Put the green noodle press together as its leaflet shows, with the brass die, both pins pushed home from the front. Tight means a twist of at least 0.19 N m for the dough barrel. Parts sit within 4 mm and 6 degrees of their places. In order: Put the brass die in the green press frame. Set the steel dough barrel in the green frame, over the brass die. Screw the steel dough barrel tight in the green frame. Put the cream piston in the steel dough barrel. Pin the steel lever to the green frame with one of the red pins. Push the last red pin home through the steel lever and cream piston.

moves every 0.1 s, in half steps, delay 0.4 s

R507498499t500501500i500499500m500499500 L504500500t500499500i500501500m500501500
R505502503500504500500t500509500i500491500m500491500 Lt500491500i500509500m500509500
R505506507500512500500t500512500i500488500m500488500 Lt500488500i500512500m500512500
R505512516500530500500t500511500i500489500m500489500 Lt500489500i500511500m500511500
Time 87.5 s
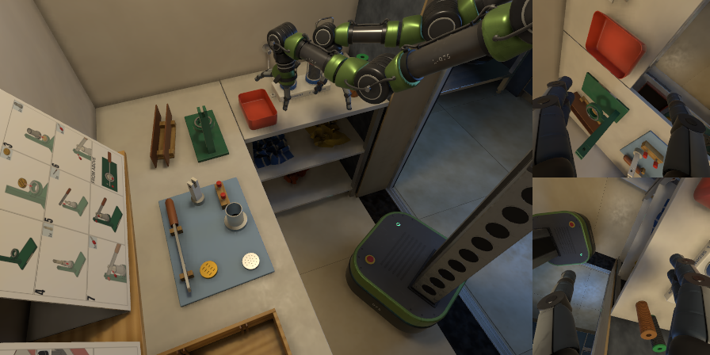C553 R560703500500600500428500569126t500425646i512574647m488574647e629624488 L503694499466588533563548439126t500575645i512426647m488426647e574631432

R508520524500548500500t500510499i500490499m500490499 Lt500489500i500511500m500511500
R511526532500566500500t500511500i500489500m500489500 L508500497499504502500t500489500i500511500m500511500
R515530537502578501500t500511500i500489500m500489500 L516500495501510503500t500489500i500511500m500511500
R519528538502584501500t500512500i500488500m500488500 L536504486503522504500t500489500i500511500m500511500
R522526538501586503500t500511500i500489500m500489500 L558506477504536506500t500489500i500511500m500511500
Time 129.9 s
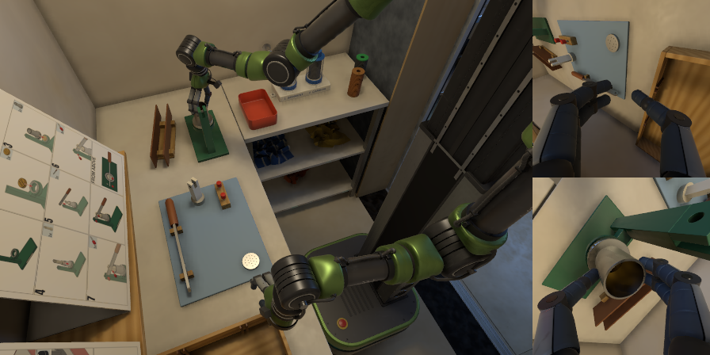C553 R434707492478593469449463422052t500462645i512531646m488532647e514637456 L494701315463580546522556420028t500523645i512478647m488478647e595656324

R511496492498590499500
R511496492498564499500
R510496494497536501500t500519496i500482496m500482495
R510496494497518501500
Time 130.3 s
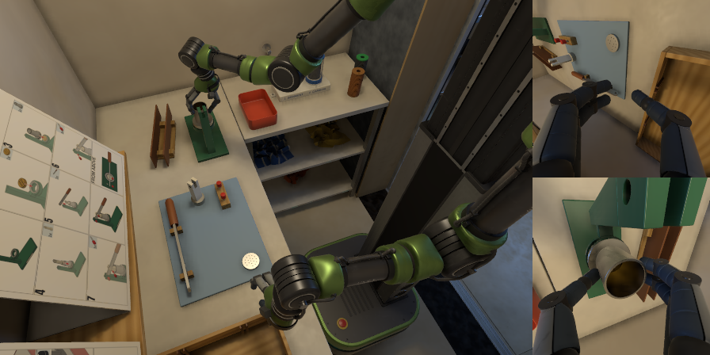C553 R434707492463593492410462477052t500463645i512532647m488533647e516640454 L494701315463580546522556420028t500523645i512478647m488478647e595656324

hold
hold
hold
hold
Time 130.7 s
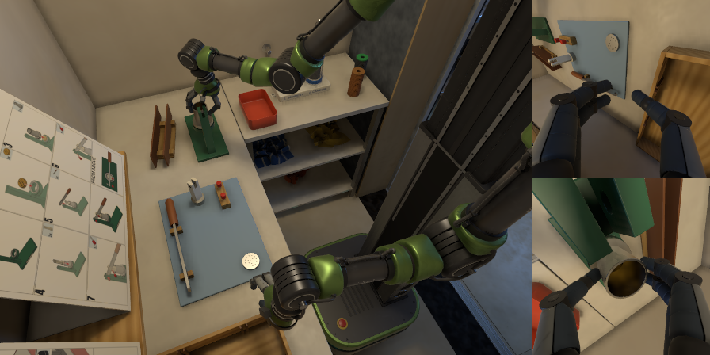C553 R434708492463593503407463503052t500464645i512533647m488533647e517640453 L494701315463580546522556420028t500523645i512478647m488478647e595656324

R504496497500500500500
hold
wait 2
R503496499500500500500
hold
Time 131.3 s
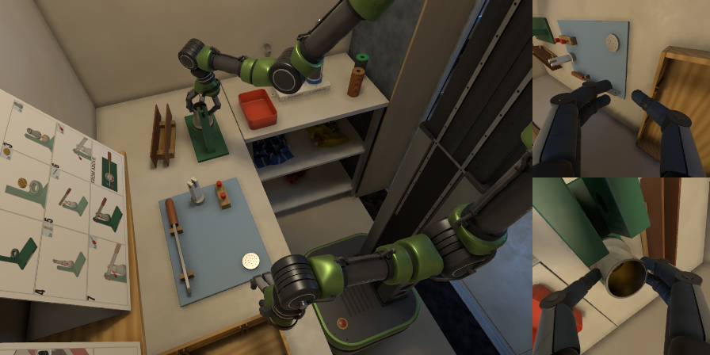C553 R434708492463593503407463504052t500464645i512533647m488533647e516640453 L494701315463580546522556420028t500523645i512478647m488478647e595656324

hold
hold
R503498499500500500500
hold
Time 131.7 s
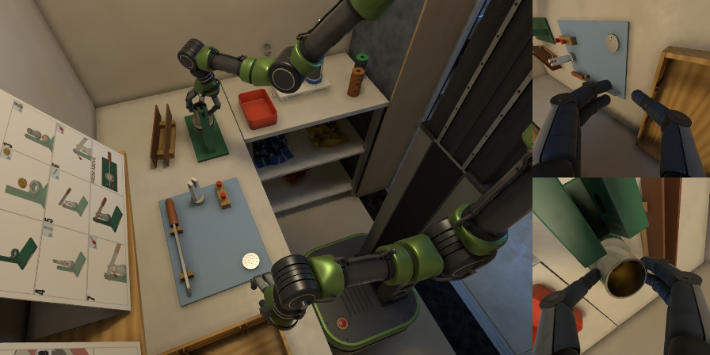C553 R434708492464593503407463505052t500464645i512533647m488533647e516639454 L494701315463580546522556420028t500523645i512478647m488478647e595656324

hold
hold
R506496496499496502500t500514498i500485497m500485497
R509496496498490504500t500505499i500494499m500494499
R509496496498478504500t500499500i500501500m500501500
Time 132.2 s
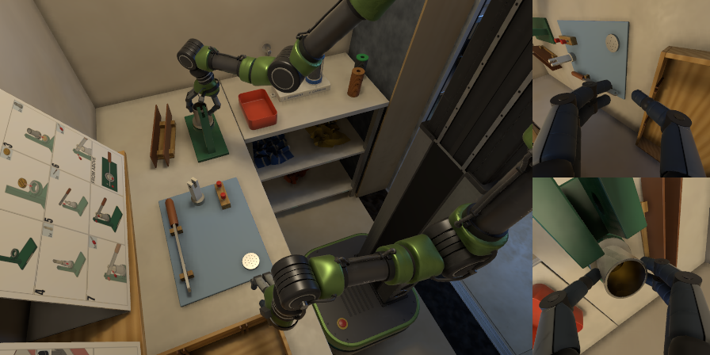C553 R434708492464593503407464505052t500464645i512533647m488533647e515639454 L494701315463580546522556420028t500523645i512478647m488478647e594656324

R508496497499462502500t500498500i500502500m500502500
R507496499499432502500t500497500i500502500m500502500
R504496502499402502500t500496500i500503500m500503500
R503496504500376500500t500497500
R500498504500362500500t500499500
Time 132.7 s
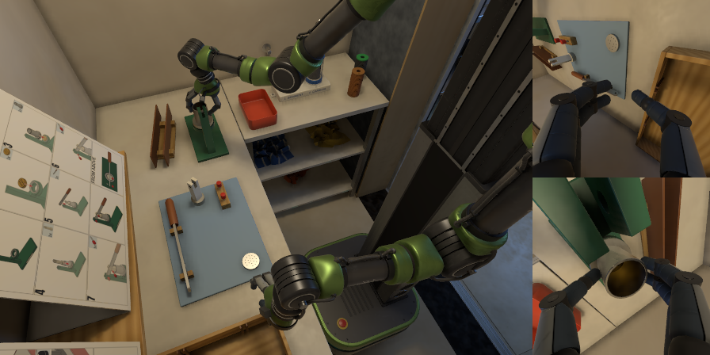C553 R434708492463593500407463499056t500463645i512535647m488535647e517640454 L494701315463580546522556420028t500523645i512478647m488478647e594656324

R497498505500356500500i500503500m500502500
R496498504500354500500i500502500
R496498503502352501500
R497496501502352501500
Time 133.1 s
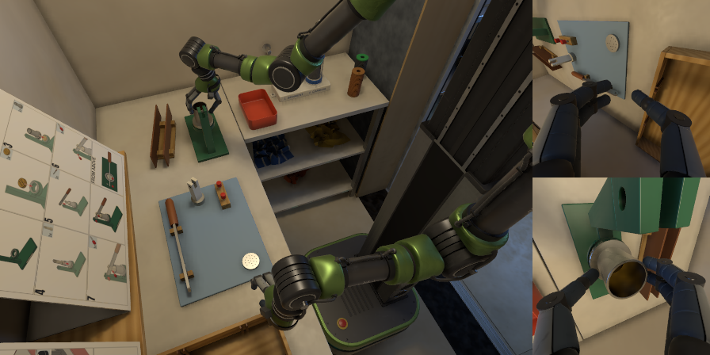C553 R435707492467593481420462453062t500459645i512538647m488538647e515638455 L494701315463580546522556420028t500523645i512478647m488478647e594656324

R498496499502352501500t500500501
R496496498502356501500
R496498498502366501500
R496498498502380501500
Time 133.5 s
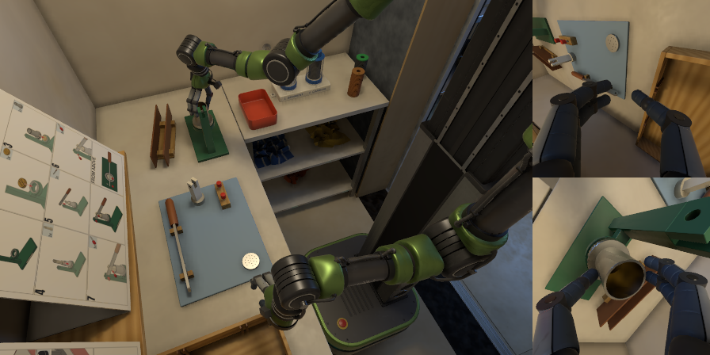C553 R434708492491592463478462410064t500459645i512540647m488540647e511635458 L494701315463580546522556420028t500523645i512478647m488478647e594656324

R499498497502408501500
R499496497501434503500
R502496496499462502500t500502500
hold
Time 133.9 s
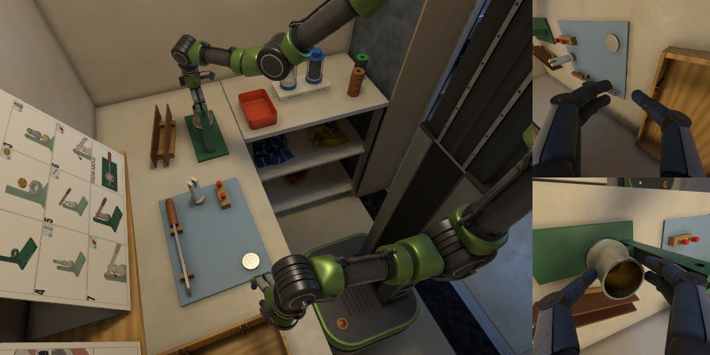C553 R434707492519592467547462420065t500458646i512540647m488540647e507631459 L494701315463580546522556420028t500523645i512478647m488478647e594656324

hold
Rt500501499
hold
Rt500502499
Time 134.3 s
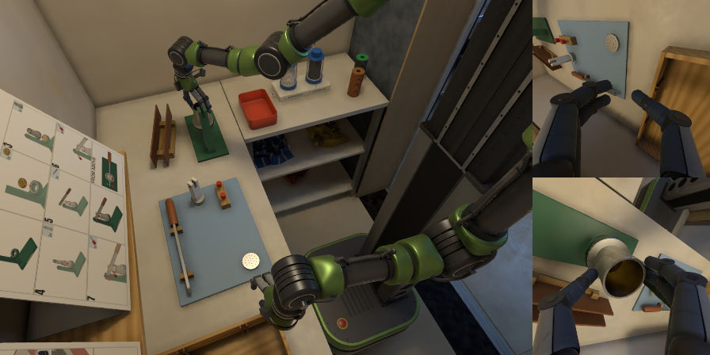C553 R433707492529593476572462442064t500459646i512540647m488540647e506631458 L494701315463580546522556420028t500523645i512478647m488478647e594656324

Rt500501500i500495500m500495500
R503496499500504500500t500500501
R503498499500506500500i500495500m500495500
R504498500500508500500i500495499m500495499
R504498500500508500500t500501500i500499500m500499500
R504498500502508501500t500506499i500496499m500496499
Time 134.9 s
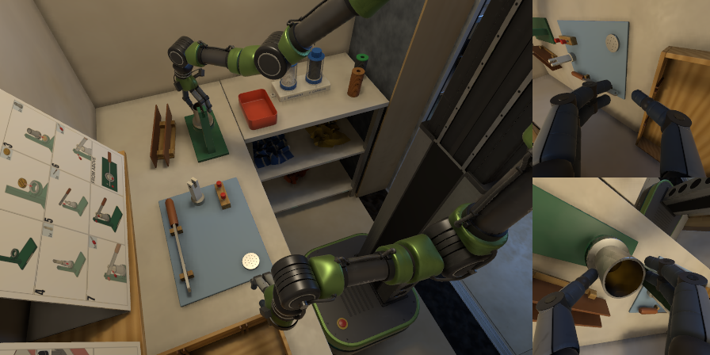C553 R433707492530593476573462443062t500459645i512538647m488538647e506631458 L494701315463580546522556420028t500523645i512478647m488478647e594656324

R504498500502514501500t500513498i500492499m500492499
R504496500500526500500t500520496i500486497m500486497
R507496499500550500500t500520496i500487497
R509496500500582500500t500522496i500484497m500484497
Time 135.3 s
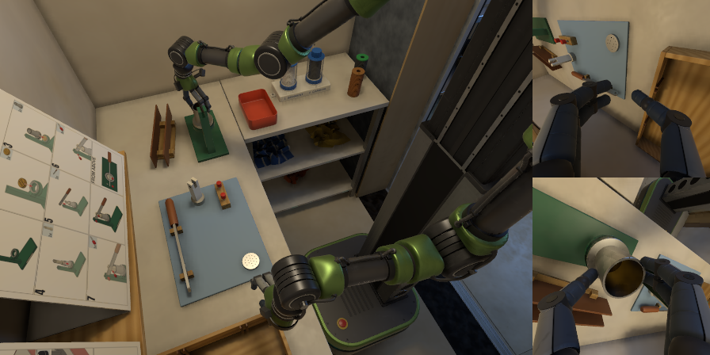C553 R433707492529593475571462440058t500459646i512534647m488534647e506631458 L494701315463580546522556420028t500523645i512478647m488478647e594656324

R511496501500610500500
R511496501500630500500
R513496500498640499500
R514496498499644497500
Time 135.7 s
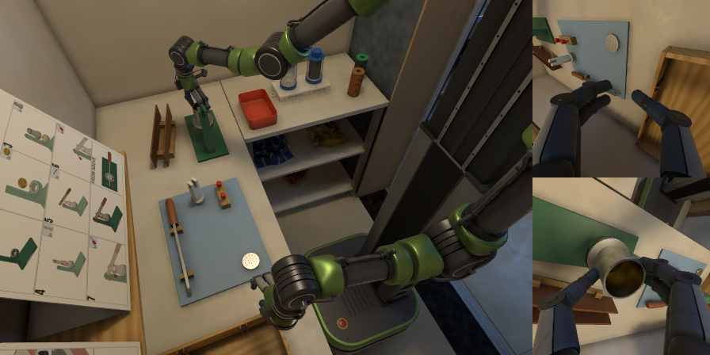C553 R433708492524593471560463429053t500462645i512531646m488532646e508632458 L494701315463580546522556420028t500523645i512478647m488478647e594656324

R514498498499646497500
R515498496499646497500
R514496494498646499500
R515496492498646499500
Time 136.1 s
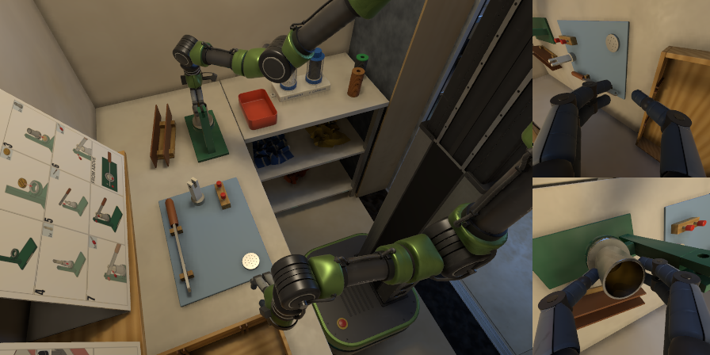C553 R434707492499593462502462407052t500462645i512531647m488531647e511635457 L494701315463580546522556420028t500523645i512478647m488478647e595656324

R513496491498638499500
R513496491498628499500
R512496490498604499500
R511496492498578499500
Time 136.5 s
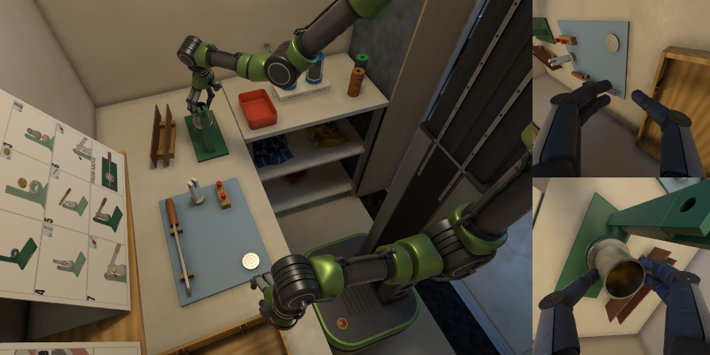C553 R434708492473593474435462434052t500462645i512531647m488531647e515638455 L494701315463580546522556420028t500523645i512478647m488478647e595656324

R511496492498550499500t500519495i500483495m500482495
hold
hold
hold
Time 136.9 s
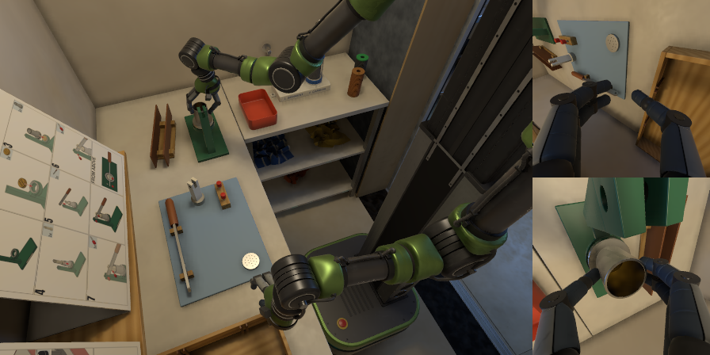C553 R434708492462593497408462489052t500464645i512532647m488533647e517640454 L494701315463580546522556420028t500523645i512478647m488478647e595656324

hold
Rt500517497i500480495m500480495
R504496497500500500500
hold
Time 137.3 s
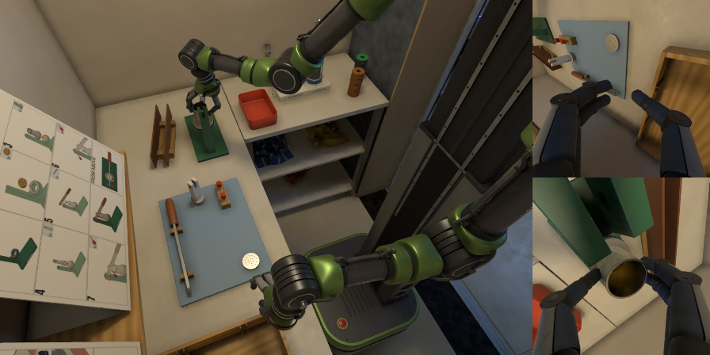C553 R434708492463593503407462504052t500465645i512534647m488534647e517640453 L494701315463580546522556420028t500523645i512478647m488478647e595656324

hold
hold
R503496499500500500500
hold
hold
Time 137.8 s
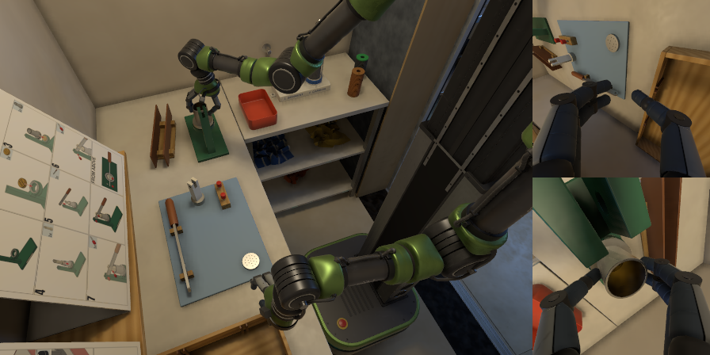C553 R434708492463593503407463504052t500464645i512533647m488533647e516640453 L494701315463580546522556420028t500523645i512478647m488478647e595656324

hold
R503498499500500500500
hold
hold
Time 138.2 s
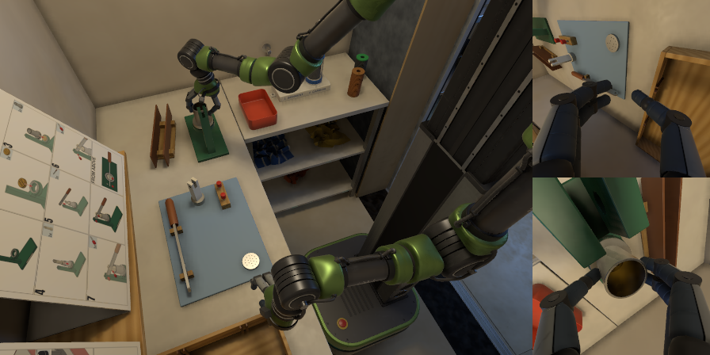C553 R434708492464593503407463504052t500464645i512533647m488533647e516639454 L494701315463580546522556420028t500523645i512478647m488478647e594656324

hold
hold
R506496496499496502500t500510498i500490498m500490498
R509496496498492504500t500501500i500499500m500499500
R511496496498480504500t500499500i500501500m500501500
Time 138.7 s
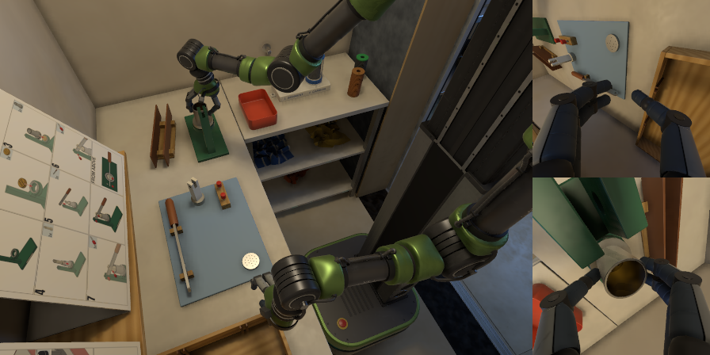C553 R434708492464593503407464504052t500464645i512532647m488533647e515639454 L494701315463580546522556420028t500523645i512478647m488478647e594656324

R511496496498464504500t500497500i500502500m500502500
R507496499499432502500t500496500i500502500m500502500
R504496502499402502500t500496500i500504500m500504500
R501496503500376500500t500498500i500504499m500504499
R500498504500362500500
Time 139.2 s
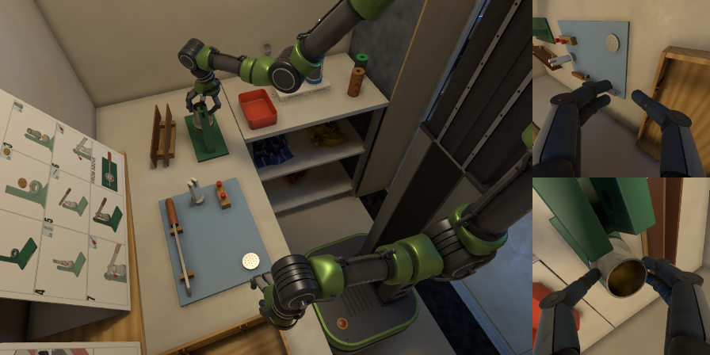C553 R435708492463593499407463497057t500462645i512536647m488536647e517640454 L494701315463580546522556420028t500523645i512478647m488478647e594656324

R497498505500356500500i500501500m500501500
R497498505502354501500
R496498503502352501500
R496496503502352501500
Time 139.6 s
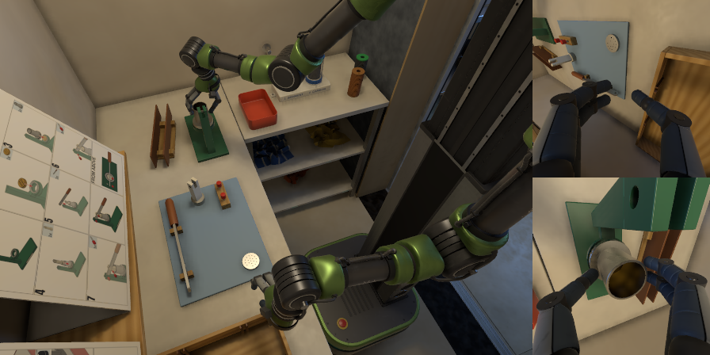C553 R435708492469592478425462446064t500459645i512540646m488540646e515638455 L494701315463580546522556420028t500523645i512478647m488478647e594656324

R496496498502352501500
R496496498502354501500
R497498496502364501500
R496496498502380501500t500501501
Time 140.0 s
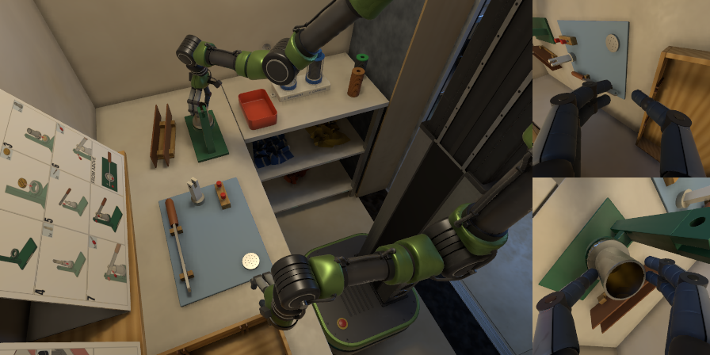C553 R434708492494592462487462409064t500459645i512540647m488540647e511635458 L494701315463580546522556420028t500523645i512478647m488478647e594656324

R499498497502408501500
R501496498502436501500t500502501
R501498498499462502500t500502500
R503496499499482502500
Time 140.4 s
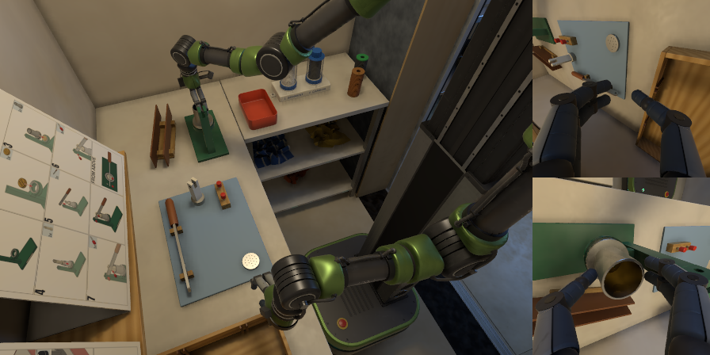C553 R434708492522592469553462425065t500458645i512540647m488540647e507631458 L494701315463580546522556420028t500523645i512478647m488478647e594656324

hold
hold
R504498497
hold
